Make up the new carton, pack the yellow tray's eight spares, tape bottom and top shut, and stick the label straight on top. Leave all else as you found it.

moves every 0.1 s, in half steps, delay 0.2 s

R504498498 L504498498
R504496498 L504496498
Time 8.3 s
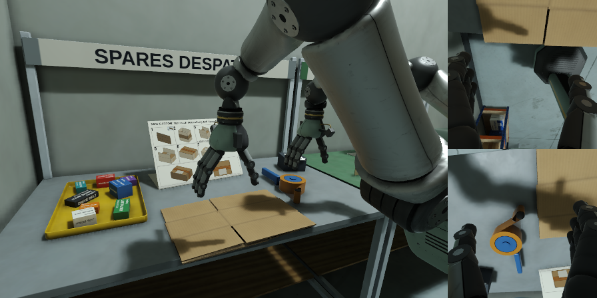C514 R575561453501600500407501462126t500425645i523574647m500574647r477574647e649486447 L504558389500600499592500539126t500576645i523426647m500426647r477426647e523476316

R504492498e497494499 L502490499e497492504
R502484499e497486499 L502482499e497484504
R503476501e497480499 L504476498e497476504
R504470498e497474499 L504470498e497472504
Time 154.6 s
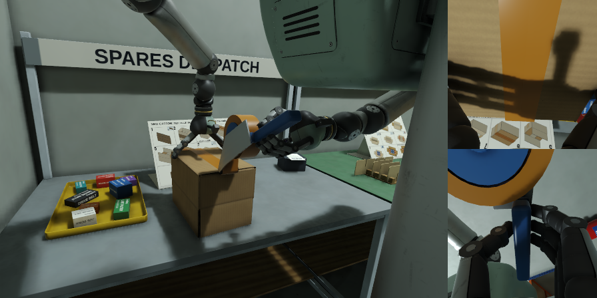C514 R525527376410503457521590462016t500482645i523517647m500515647r477514646e652494439 L484563455500600501411500454126t500601626i523398630m500399630r477398630e453450400

R509532477519500511500
R511530475519502511500
R512530473521500510500 Lt500497503i500504503m500503502
R509530477521500510500
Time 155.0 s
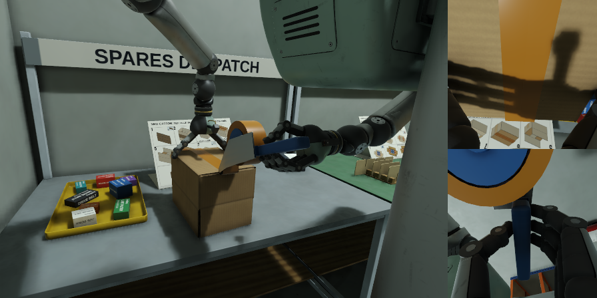C514 R527534372410502457514596475016t500482645i523516647m500515647r477514646e651498436 L484563455500600500411500454126t500601626i523398630m500399630r477398630e453450400

R508534481521500510500
R506534484518500510500e487516497
R503536487518500510500e484516497
R503536487518500510500e485518496
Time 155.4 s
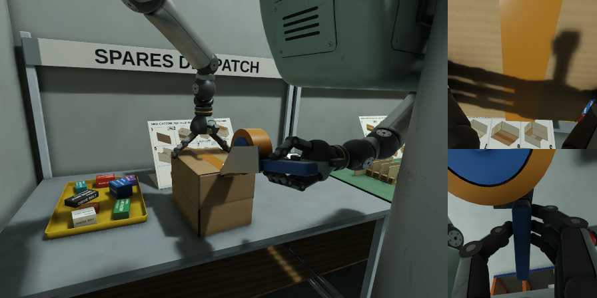C514 R529542368409502458507599489016t500482645i523517647m500515647r477514646e650502434 L484563456500600500411500454126t500602625i523399630m500399630r477399630e453450400

R505536488518500507500
R503534490516500506500
R501528493513500506500r500486494
R501522496510500506500
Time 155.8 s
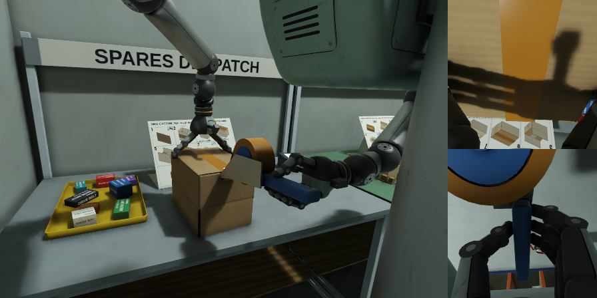C514 R530550366409501458501600500016t500482645i523517647m500515647r477514646e647506433 L484563455500600500411500454126t500602625i523399630m500399630r477399630e453450400

R501520496509500505500
R498514496
R498506496
hold
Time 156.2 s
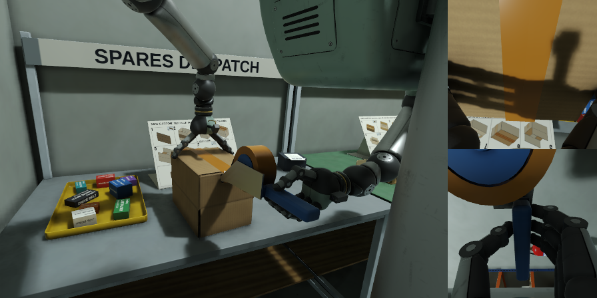C514 R531555365409500458497600506016t500482645i523517647m500515647r477514646e646508432 L484563455500600500411500454126t500602625i523399630m500399630r477399630e453450400

hold
hold
R499498502506500502500
R496498505507500504500
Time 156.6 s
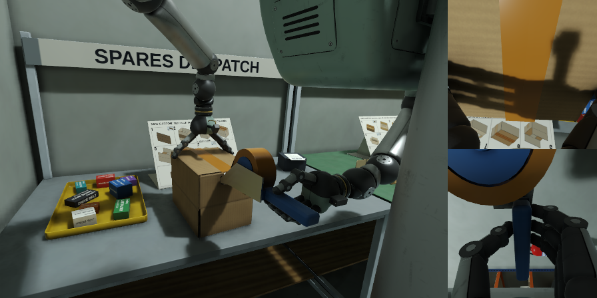C514 R531556365409500458497600506016t500482645i523517647m500515647r477514646e646508432 L484563455500600500411500454126t500602625i523399630m500399630r477399630e453450400

R495498506507500504500 Lr500501500
R493498505507500504500
hold
Ri500479491m500482492r500487495
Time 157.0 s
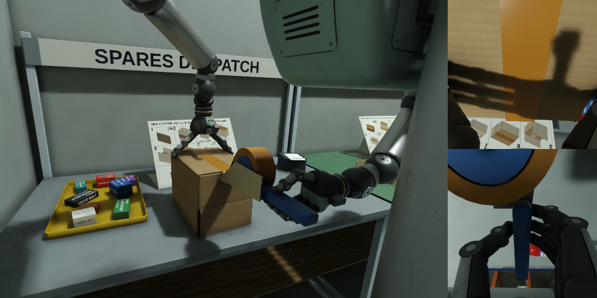C514 R530556366409500457496599510016t500482645i523517647m500515647r477514646e645508432 L484563456500600501411500454126t500602626i523399630m500399630r477399630e453450400

R497498503
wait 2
R496500505
R495504506
R495510506
R495518503
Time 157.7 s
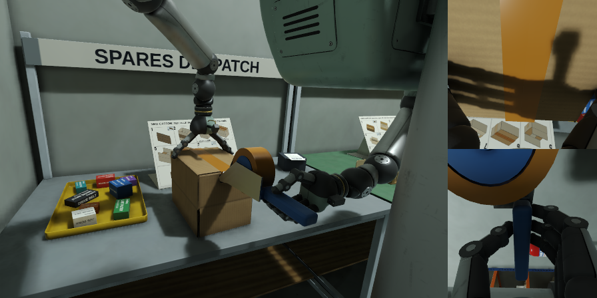C514 R530557366410500457496599510016t500482645i523517647m500515646r477514646e645508432 L484563456500600500411500454126t500602626i523399630m500399630r477399630e453450400

R496522502
R497522503
R497522503
R496522502
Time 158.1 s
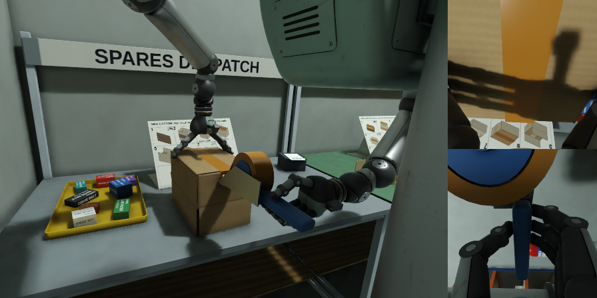C514 R530561366410500457496599510016t500482645i523517647m500515646r477514646e643510431 L484563456500600500411500454126t500602626i523399630m500399630r477399630e453450400

R496522502
R501518498
R528504476
R557488457
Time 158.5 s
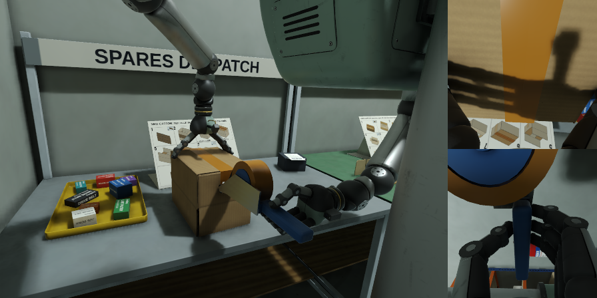C514 R530566366409500457495599510016t500482645i523517647m500515646r477514646e642513430 L484563456500600500411500454126t500602626i523399630m500399630r477399630e453450400

R570476476498500499500e541466501 L502500494500500500500
R570472510494500498500e547450513
R566472530493500496500e549440513 L500502497
R567472533493500496500e549436510
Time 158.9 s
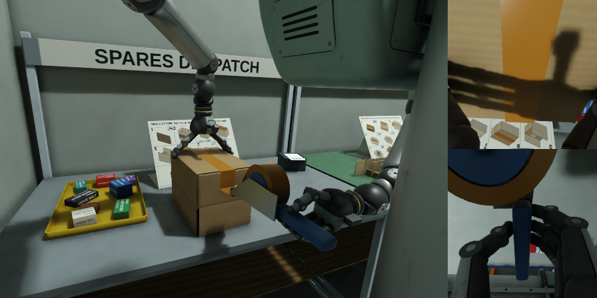C514 R542563362409501458497600508016t500482645i523517647m500515646r477514646e651506430 L484563455500600500411500454126t500602626i523399630m500399630r477399630e453450400

R565470532494500498500
R560474528494500498500
R537484515
R512492502500500500500
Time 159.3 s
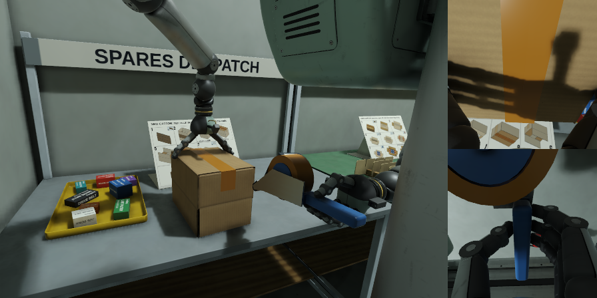C514 R557557370409501458501600502016t500482645i523517647m500515646r477514646e661492431 L484563455500600500411500454126t500602626i523399630m500399630r477399630e453450400

hold
hold
hold
hold
